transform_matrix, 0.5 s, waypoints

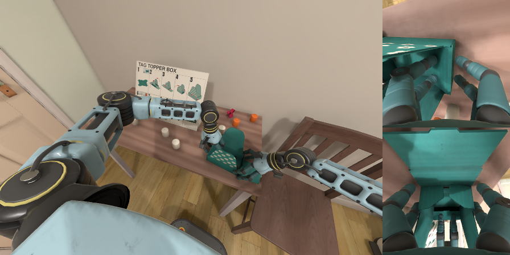R 456 -45 28, 3 58 -81, -100 6 1, 97, tips 19 -57 131, 19 56 131, -19 52 132, -19 -52 132. L 464 98 41, -1 -20 -98, 6 98 -20, 28, tips 19 22 131, 19 -22 131, -19 -22 131, -19 22 131. Base. Head 27 48. Camera 122 36 567, 59 31 -74, 46 -89 0
right matrix: -0.054 -0.998 0.031 0.456 -0.810 0.062 0.584 -0.045 -0.584 0.006 -0.811 0.028; gripper: 0.097; thumb: 0.019 -0.057 0.131; index: 0.019 0.056 0.131; middle: -0.019 0.052 0.132; ring: -0.019 -0.052 0.132
left matrix: -0.998 0.062 -0.012 0.464 0.063 0.977 -0.204 0.098 -0.001 -0.205 -0.979 0.041; gripper: 0.028; thumb: 0.019 0.022 0.131; index: 0.019 -0.022 0.131; middle: -0.019 -0.022 0.131; ring: -0.019 0.022 0.131
base: 0.000 0.000 0.000
head: 0.480 0.838

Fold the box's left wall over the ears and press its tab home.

right matrix: -0.055 -0.998 0.028 0.457 -0.812 0.061 0.581 -0.044 -0.582 0.009 -0.813 0.027; index: 0.019 0.057 0.131; middle: -0.019 0.043 0.134; ring: -0.019 -0.044 0.134
left matrix: -0.998 0.062 -0.008 0.464 0.062 0.984 -0.168 0.099 -0.002 -0.168 -0.986 0.022; gripper: 0.023; thumb: 0.019 0.017 0.131; index: 0.019 -0.020 0.131; middle: -0.019 -0.020 0.131; ring: -0.019 0.016 0.131
